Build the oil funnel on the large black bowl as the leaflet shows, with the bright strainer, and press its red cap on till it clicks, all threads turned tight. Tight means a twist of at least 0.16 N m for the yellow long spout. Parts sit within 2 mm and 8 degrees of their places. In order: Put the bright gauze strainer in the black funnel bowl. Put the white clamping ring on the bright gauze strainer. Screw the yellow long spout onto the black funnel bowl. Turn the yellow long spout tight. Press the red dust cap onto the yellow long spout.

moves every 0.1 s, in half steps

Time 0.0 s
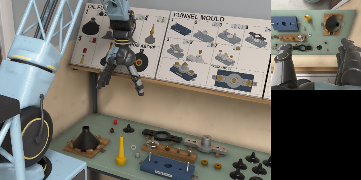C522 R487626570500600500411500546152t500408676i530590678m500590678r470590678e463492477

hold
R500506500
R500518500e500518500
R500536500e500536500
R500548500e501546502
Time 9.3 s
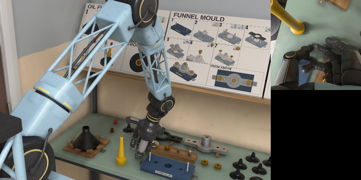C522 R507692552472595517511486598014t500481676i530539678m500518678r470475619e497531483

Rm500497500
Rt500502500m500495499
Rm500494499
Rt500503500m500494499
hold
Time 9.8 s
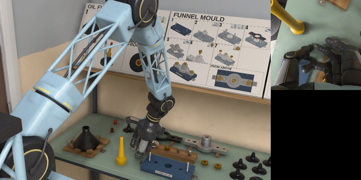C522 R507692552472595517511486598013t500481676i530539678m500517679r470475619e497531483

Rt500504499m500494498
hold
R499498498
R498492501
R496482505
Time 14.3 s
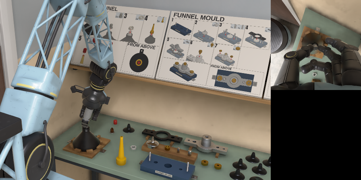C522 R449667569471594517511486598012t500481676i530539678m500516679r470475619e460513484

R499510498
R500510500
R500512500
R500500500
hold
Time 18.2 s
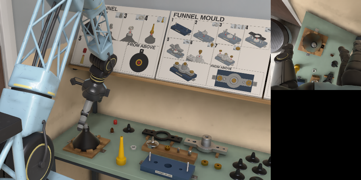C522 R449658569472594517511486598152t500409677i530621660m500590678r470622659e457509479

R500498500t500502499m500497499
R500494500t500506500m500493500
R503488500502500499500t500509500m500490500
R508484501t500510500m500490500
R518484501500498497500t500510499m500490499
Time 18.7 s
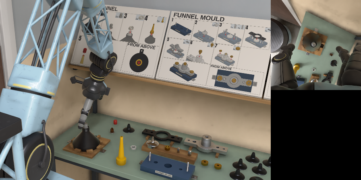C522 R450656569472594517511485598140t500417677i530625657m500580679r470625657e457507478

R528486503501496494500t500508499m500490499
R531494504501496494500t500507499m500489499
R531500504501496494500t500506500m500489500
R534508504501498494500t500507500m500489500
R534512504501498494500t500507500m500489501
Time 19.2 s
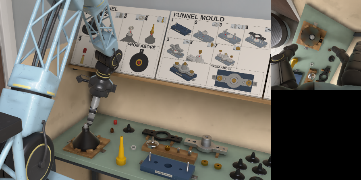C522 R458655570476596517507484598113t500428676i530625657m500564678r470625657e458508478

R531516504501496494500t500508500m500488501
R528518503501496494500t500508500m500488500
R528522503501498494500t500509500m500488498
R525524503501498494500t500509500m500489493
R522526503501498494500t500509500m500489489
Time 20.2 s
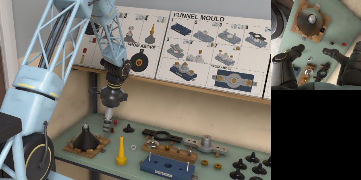C522 R472668572483597517501483598054t500452674i530625657m500529660r470625657e463515485

R523528500502498496500t500511484m500496500
R524526502501498494500t500511488m500498500
R523524500501498494500t500509493
R526524500501498494500t500508498
R526524498501498494500t500506500
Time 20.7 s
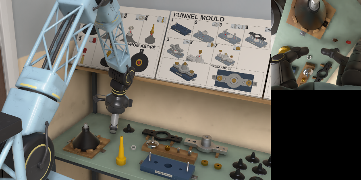C522 R479675572487598518498482598034t500468657i530625657m500525660r470625657e466519489

R526522498501498494500t500495503m500497499r500499501
R528522496501498494500t500503501m500499500
R528520496501498494500t500503500m500501500
R528518496499496496500m500501500
R529518495499496496500
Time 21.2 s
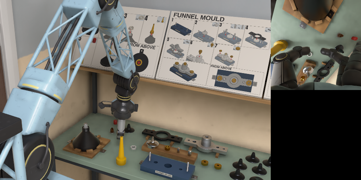C522 R486681572491598517495482598030t500472658i530625657m500525660r470624657e469522492

R531518494501498494500r500500499
R531516494501498494500
R531516494501498494500r500501499
R529518492501498494500
R528520494499498496500
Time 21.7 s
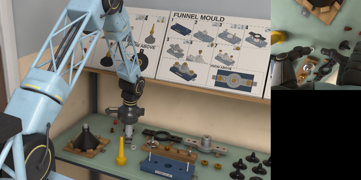C522 R495686570495598517492482598029t500473658i530625657m500525660r470625656e472525493

R526520495499498496500
R522518496
R518518494500498497500
R514518495500498497500
R509516498
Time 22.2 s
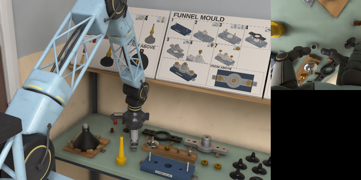C522 R500691569497599517490483598029t500473658i530625657m500525660r470625657e475529495

R504510499
R502506499
hold
R500502500
hold
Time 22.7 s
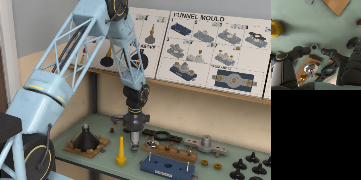C522 R501693569498599517490483598029t500473658i530625657m500525660r470625657e476530496

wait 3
R502502499
R502506499
R502510499
R500512500
R500512500
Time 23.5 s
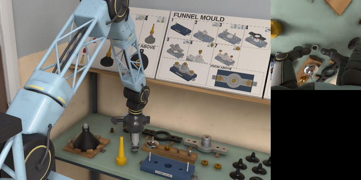C522 R501695569498599517490483598029t500473658i530625657m500525660r470625657e477531497

R500510500
R502510499
R500510500
R500510500
R500510500
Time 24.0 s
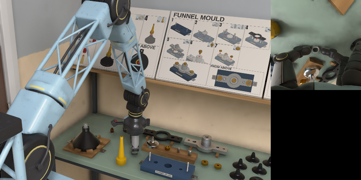C522 R501698569498599517490483598029t500473658i530625657m500525660r470625657e478533498

R500500500
hold
hold
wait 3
Rm500499500
R503500500t500504500m500496500
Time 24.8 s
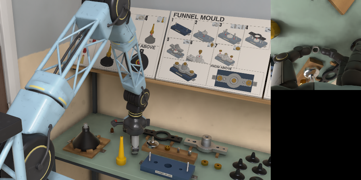C522 R501698569498599517490483598028t500473658i530625657m500524660r470625657e478533498

R503500500500502500500m500495500
Rt500504500
R498500501500502500500t500504500m500495500
Rm500495500
R500500500500502500500t500503500m500495500
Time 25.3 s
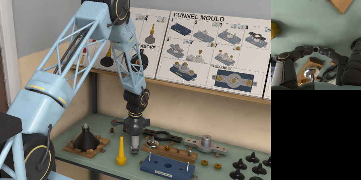C522 R502698569498599517491483598017t500478658i530625657m500519660r470625657e477533498

Rt500499499m500499499
Rt500501499i500498501m500496498r500497503
Rt500503498i500494505m500494496r500493506
Rt500504498i500493506m500493496r500493506
Rt500505498i500492506m500492496r500492506
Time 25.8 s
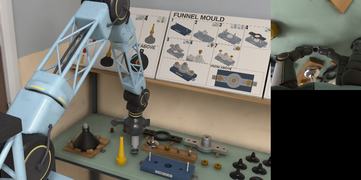C522 R502698569498599517492483598017t500478658i530619662m500518660r470619662e477533498

R500498500i500492506r500492506
R500492500i500492506r500492506
R497486500i500492505r500492505
R489474499500494500500i500492505r500492505
R476464501500488500500i500492505r500492505
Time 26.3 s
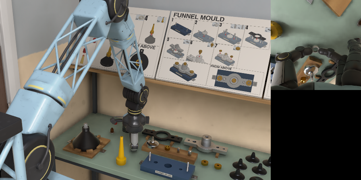C522 R500694569498599517489483598017t500478658i530607670m500518660r470607670e476531497

R454458503500480500500i500492505r500492505
R435458505499472498500i500492505r500492504
R425452508499466498500
R419448510500464500500
R420444511498464501500i500499500r500496502
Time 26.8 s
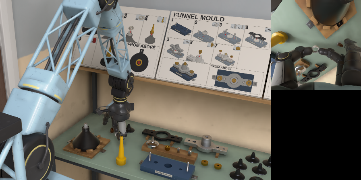C522 R483682570494599516465483592017t500478658i530598675m500518660r470598675e469522491

R421442513498464501500
R417444511498462501500
R418448508498462501500i500498500
R427458507500466500500
R432470504501472502500i500497501
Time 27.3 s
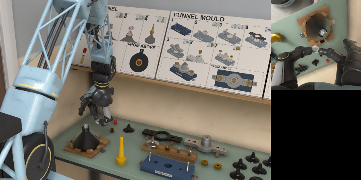C522 R460667572490599513434484573017t500478658i530596676m500518660r470595677e462515486

R443482501500476503500
R456492499500482503500
R470498498500488503500
R482500496498494501500
hold
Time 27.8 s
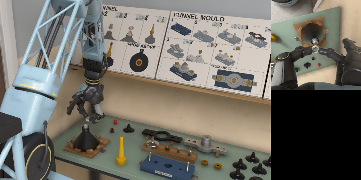C522 R451666572487599511425483564017t500478658i530595676m500518660r470595677e460513485

hold
hold
hold
hold
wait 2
R495500496
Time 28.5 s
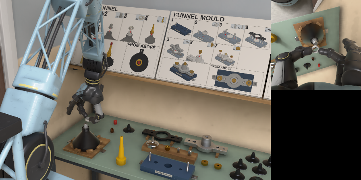C522 R451666572487599511425483564017t500478658i530595676m500518660r470595677e460513485

R491500492
R487502490
R487504490
R491506492
R498504497
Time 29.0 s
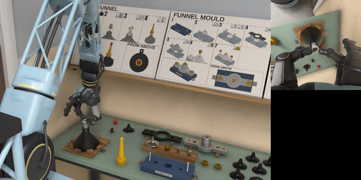C522 R448667570487599511425483564017t500478658i530595676m500518660r470595677e459513485

R500502500
hold
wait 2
R502502499
R502504499
R502506499
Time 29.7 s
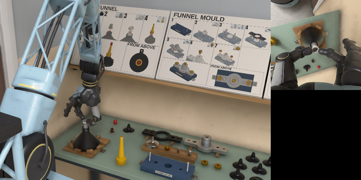C522 R448667570487599511425483564017t500478658i530594676m500518660r470595677e459513485

R500508500
R500510500
R500510500
R500510500
R500510500
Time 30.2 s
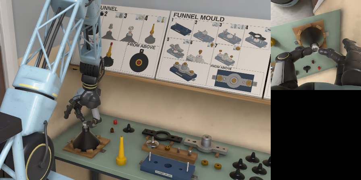C522 R448670570487599511425483564017t500478658i530594676m500518660r470595677e459514486

R500510500
R500508500
R500508500
R500510500
R502510499
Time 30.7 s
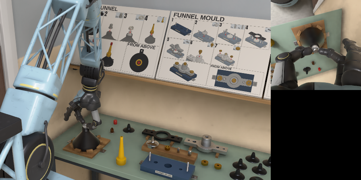C522 R448673570487599511425483564017t500478658i530594676m500518660r470595677e460516488

R500510497
R499510498
R500510500
R500498500
hold
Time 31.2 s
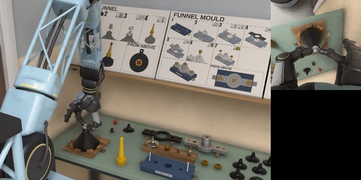C522 R448674570487599511425483564017t500478657i530594676m500518660r470595677e460516489

hold
hold
R500500500
hold
Rt500503499m500495498
Rt500501500m500499500
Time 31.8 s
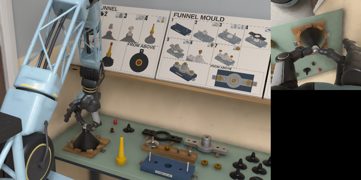C522 R448674570487599511425483564017t500478658i530594676m500518660r470595677e460516489

Rt500499500m500501500
R500500500500502500500
R500498500t500498500m500502500
R500492500500498500500t500498500m500502500
R500480500t500495500i500511494m500506500r500511494
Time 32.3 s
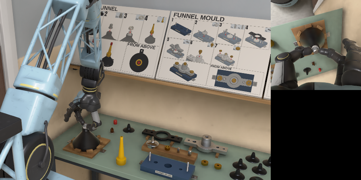C522 R448673570487599511425483564020t500477658i530594676m500520660r470595677e460516488

R500466500t500492500i500520489m500508500r500517491
R500462500t500491500i500520489m500510500r500519489
R502472499i500518488r500516489
R502486499500500500500i500512491r500513490
Ri500508493r500510492
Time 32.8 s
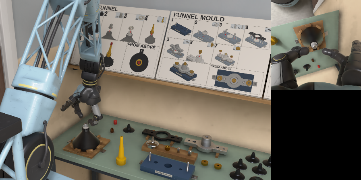C522 R448666569487599511425483564039t500468658i530619661m500530660r470617663e459512484

Ri500505496r500507494
hold
Ri500504496
Rt500499503m500502502
Rt500492510i500502498m500513511
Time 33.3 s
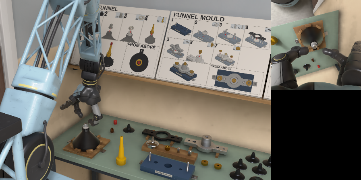C522 R448666569487599511425483564042t500466659i530622659m500532661r470624657e459512484

Rt500467520i500503497m500535519
Rt500453518m500550516
Rt500454510m500545507
Rt500471501
Rt500483497m500511498
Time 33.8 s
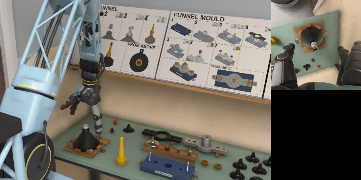C522 R448666569487599511425483564152t500413678i530622659m500589679r470624657e459512484

Rt500492497
hold
R500500497500498500500t500501499i500502498m500497500
R502498493500494500500t500505499m500494500
R505498486502490499500t500508500m500491500
